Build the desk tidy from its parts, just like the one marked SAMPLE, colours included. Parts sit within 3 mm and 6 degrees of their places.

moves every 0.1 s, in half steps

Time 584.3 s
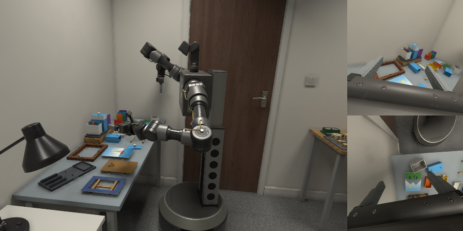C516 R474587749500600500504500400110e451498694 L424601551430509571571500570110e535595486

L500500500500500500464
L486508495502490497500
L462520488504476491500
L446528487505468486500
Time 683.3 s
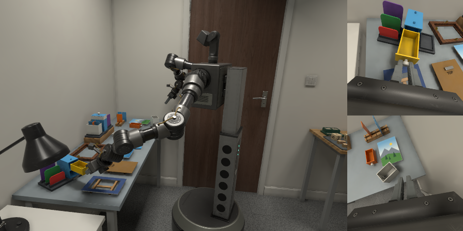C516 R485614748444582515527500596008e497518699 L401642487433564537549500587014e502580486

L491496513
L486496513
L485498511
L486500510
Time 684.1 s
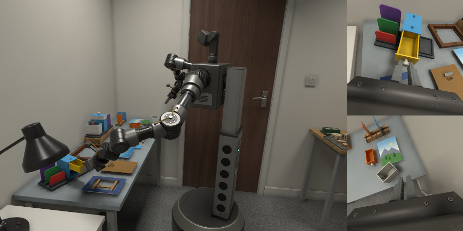C516 R484615748445582515527500596008e497518699 L396642491433564538549500587014e498580488

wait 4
L499498502
hold
hold
hold
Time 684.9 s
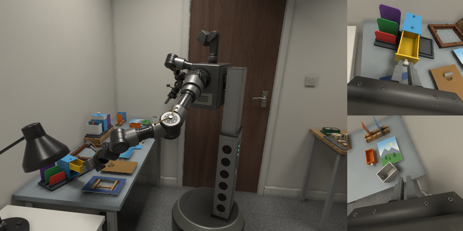C516 R484614748445582515527500596008e497518699 L396642491433564538549500587014e498580488

L484498509
L468500522
L453500529
L449500531
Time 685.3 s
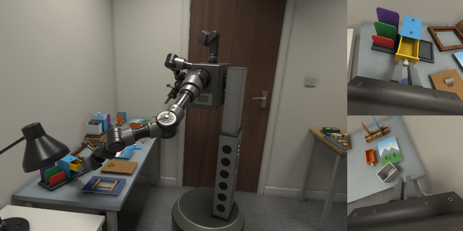C516 R485614748445582515527500596008e497518699 L390642495433564538549500587014e492580490

L447498531e446502533
L449498531
L462498523
L478498514
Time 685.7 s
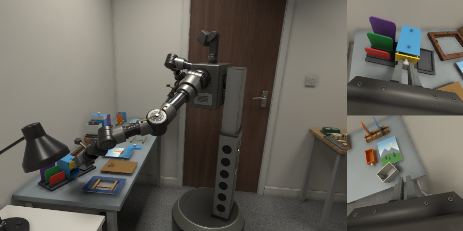C516 R484615748445582515527500596008e497518699 L380642501433564538549500587014e482580497

L490498508
hold
hold
L500500500500500500500
L500500500500500500510
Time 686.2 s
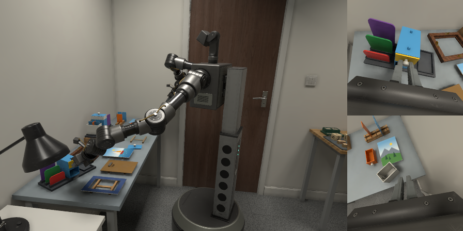C516 R484614748445582515527500596008e497518699 L378642501433564538549500587014e480580498

hold
hold
hold
L503498499
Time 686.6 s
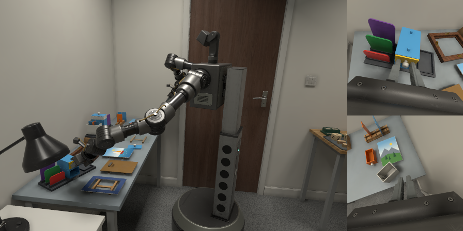C516 R484614748445582515527500596008e497518699 L378641501433564538549500587024e480580498

L515486493
L529472483
L536466479
L536466479
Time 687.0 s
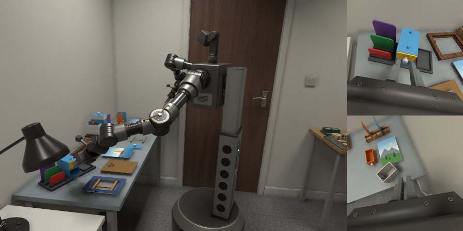C516 R484615748445582515527500596008e497518699 L383637499433564537549500587024e487579492

L521478488
hold
hold
hold
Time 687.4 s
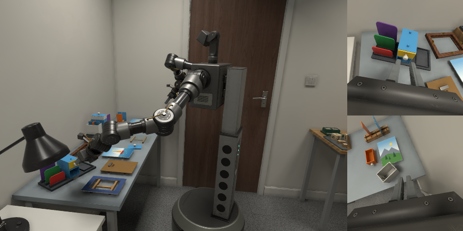C516 R484615748445582515527500596008e497518699 L386634497433564538549500587024e490578490

L517500546498504499540e523524502
L534500592498508499540e543542501
L538498609498510499540e543544505
L537498611501510498538
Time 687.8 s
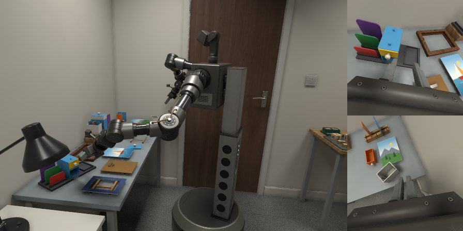C516 R485614748445582515527500596008e497518699 L391634513436565540553501585048e497584490

L534500609501510498500
L537502608499512497500
L535498607498512499500e512532518
L537498611500510500500
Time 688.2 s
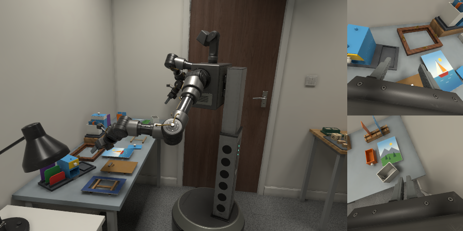C516 R484614748445582515527500596008e497518699 L399634536440566544559500580072e501591493

L537498611500510500500
L537498608501512498500
L537500608501512498500e488528531
L535500607498510499500e485532536
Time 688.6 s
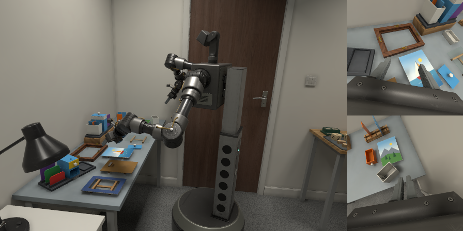C516 R484614748445582515527500596008e497518699 L407634560444567549565500576072e501597499

L536500610498510499500e480530540
L536498610499512497500e476528542
L537500608499512497500
L538500607500510500500
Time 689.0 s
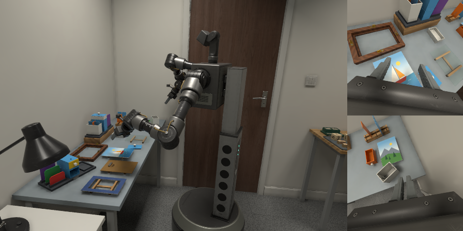C516 R484614748445582515527500596008e497518699 L415634583448568552571500570072e496604508

L537500608500510500500
L536498606498510499500
L537498608499512497500e467530572
L537500608499512497500
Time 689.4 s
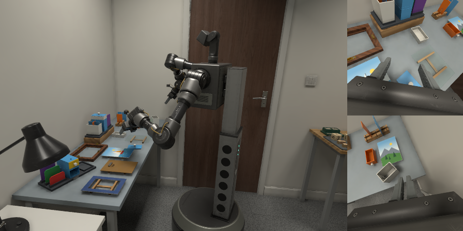C516 R484614748445582515527500596008e497518699 L423634607453569555576500565072e489610522

L537500608498510499500
L537498608498510499500
L537498608498510499500e480522588
L537500608498510499500e487520593
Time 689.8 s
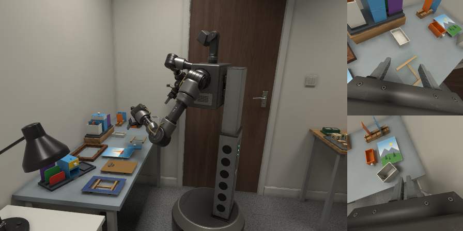C516 R484614748445582515527500596008e497518699 L431634630458570558581500559072e484615540

L538500607498510499500e488516591
L538500607498512499500e491512591
L536498606500512500500e496510590
L537498608501510498500e501506590
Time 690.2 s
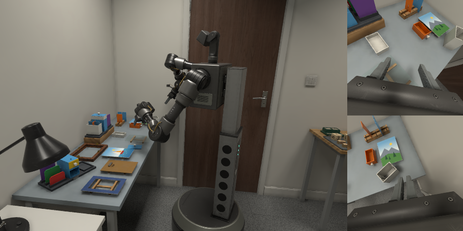C516 R484615748445582515527500596008e497518699 L439634654463571560586500552072e482618560

L536500606499510497500e503500587
L538500607498510499500
L538500607497510501500
L536498606500510500500
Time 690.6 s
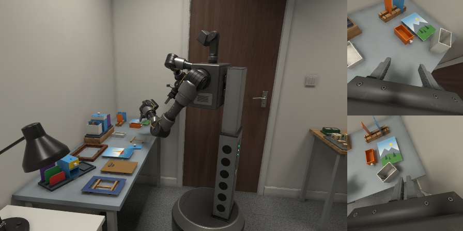C516 R484614748445582515527500596008e497518699 L447634677468572562589500545072e482617579

L536498606500510500500e501484576
L537498604500510500500e502480577
L540498608498510499500e499472579
L536498606498510499500e497464578
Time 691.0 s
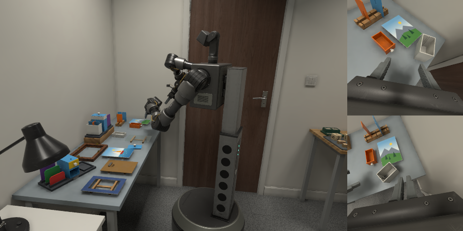C516 R484614748445582515527500596008e497518699 L455634700473573563592500539072e482612596

L537500608500510500500e500460580
L534502602500510500500e504458578
L526512586500508500500
L515520566
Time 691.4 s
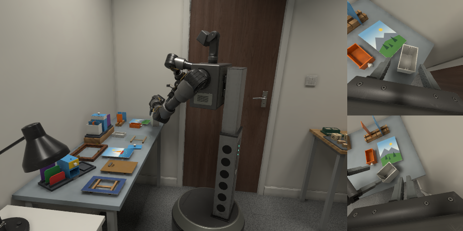C516 R484615748445582515527500596008e497518699 L462635722478573564595501532072e482603613

L507516536501502498500
hold
L498502499
hold
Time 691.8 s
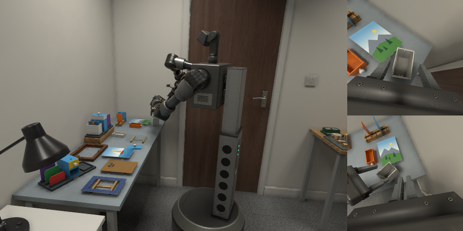C516 R484615748445582515527500596008e497518699 L463637727479573565595500531072e483600617

L499504502
L494522508
L491542516
L490546518
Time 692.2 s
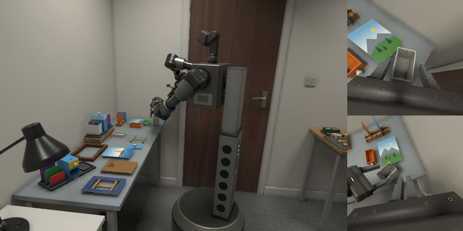C516 R484614748445582515527500596008e497518699 L462642729479573565595500531072e483599618

L492540519
L495530514
L499518509
hold
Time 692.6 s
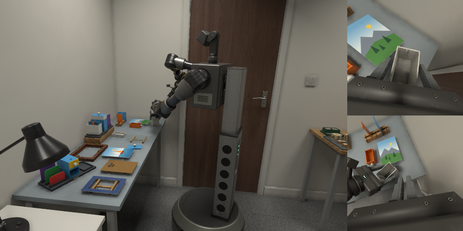C516 R484615748445582515527500596008e497518699 L460649732479573565595500531072e485597622

L500502500
hold
L499500497500500500495
hold
L500500500
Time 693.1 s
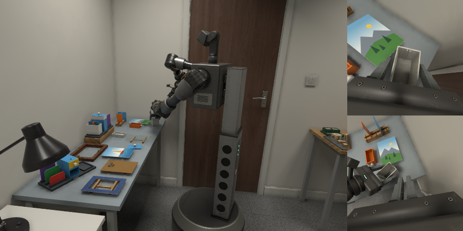C516 R484615748445582515527500596008e497518699 L460649732479573565595500531067e485597622

L500500500500500500495
hold
L500500500500500500495
hold
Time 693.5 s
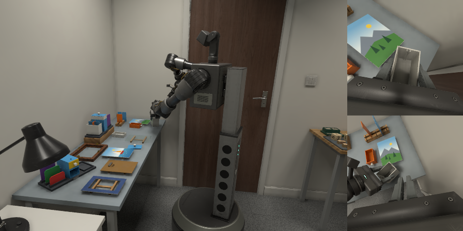C516 R484615748445582515527500596008e497518699 L460649732479573565595500531057e485597622

L500500500500500500495
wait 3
L500500500500500500495
hold
hold
L501460498e495502494
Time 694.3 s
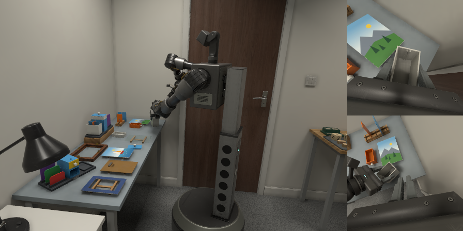C516 R484615748445582515527500596008e497518699 L460649732479573565595500531056e485597622

L499422494e486500488
L488408472500498500500e478504475
L476416447500494500500e479516461
L464446419500492500500
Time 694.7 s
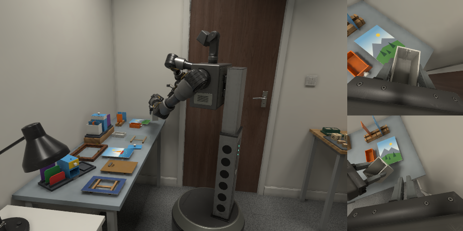C516 R485615748444582515527500596008e497518699 L458632726478573564594500533056e481599617

L456478402500490500500
L452496394500488500500
L452500394500488500500e498540426
L454500395500490500500e505538430
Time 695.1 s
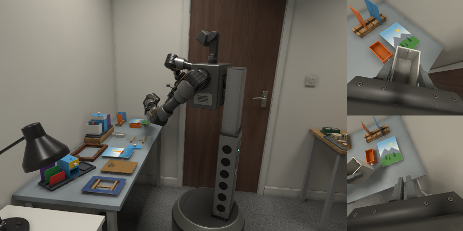C516 R484614748445582515527500596008e497518699 L448630705473573563592500540056e479607601

L455500393500488500500e503532432
L453500392500488500500e501526435
L455500393500488500500e499520438
L453500392500488500500e496516439
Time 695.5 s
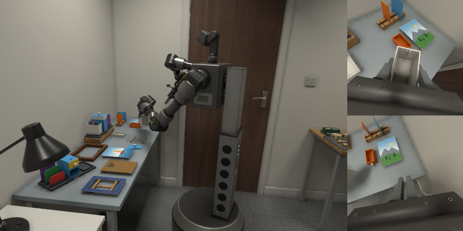C516 R484615748445582515527500596008e497518699 L439630682467573560588500548056e479613587

L453500392500488500500e495510438
L455500393498490499500e479498425
L455500393498490499500e459480401
L453500392500488500500e450466383
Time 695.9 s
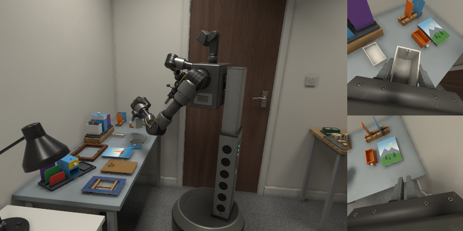C516 R484614748444582515527500596008e497518699 L429630659463573557584500555056e475613570

L453500392500488500500e462466383
L453500392500490500500
L456498394500490500500
L455500393500488500500
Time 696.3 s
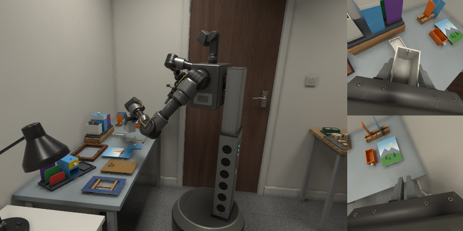C516 R484614748445582515527500596008e497518699 L419630635458573554579500561056e470607547

L455500396500488500500
L455500393500490500500e515482425
L455500393500490500500e517482429
L455500396500488500500e518478432
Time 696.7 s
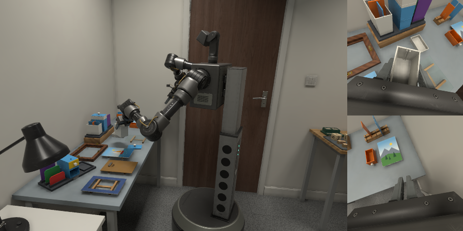C516 R484615748445582515527500596008e497518699 L409630612454573551574499568056e473603530

L455498396500488500500e517476437
L456500394499488502500
L455500393499488502500
L455500393500488500500
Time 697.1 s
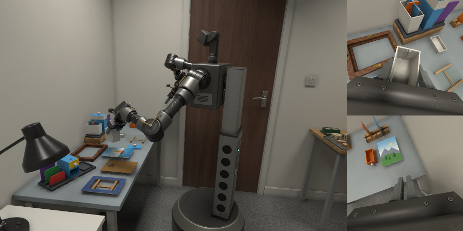C516 R484615748445582515527500596008e497518699 L399630589450573546567500574056e477597516

L455500393500488500500e512472455
L456500394500488500500e512474462
L458500393498488499500e510472465
L456500394499490502500e504470469
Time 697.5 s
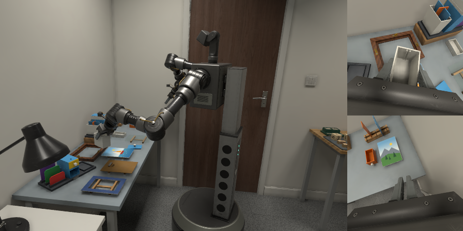C516 R484614748445582515527500596008e497518699 L390630566446573542561499579056e479591507

L455500393499490502500e502472472
L456500394500488500500e496470478
L456500394500488500500e491470484
L457506397500488500500e487474491
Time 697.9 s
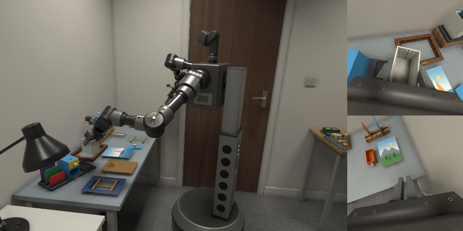C516 R484614748445582515527500596008e497518699 L380630543443573538554499584056e479584503

L462520408498490499500e484480499
L475546441497492501500e489500509
L489564473e496518517
L499548494
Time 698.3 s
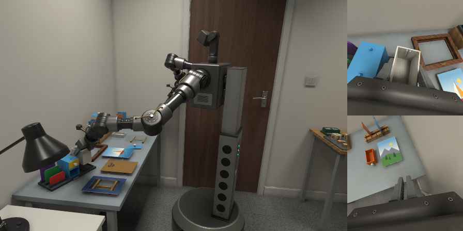C516 R484614748445582515527500596008e497518699 L374639529441573534550500587056e476584504

L502518501
L503498502500500500500
L503498502
hold
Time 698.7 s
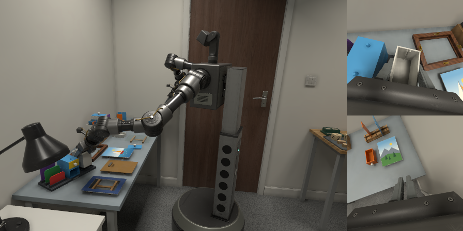C516 R484614748445582515527500596008e497518699 L374641529441573534550500587056e476585505

L500506500
L502512501
L503514502
L503514499
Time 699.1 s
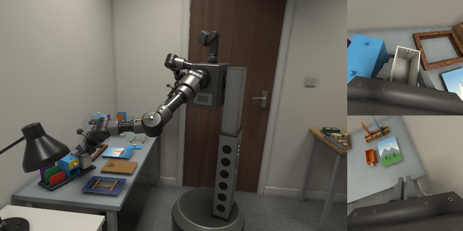C516 R484615748445582515527500596008e497518699 L374643529441573534550500587056e477586505

L502514501
L502516501
hold
L500506500501500498500
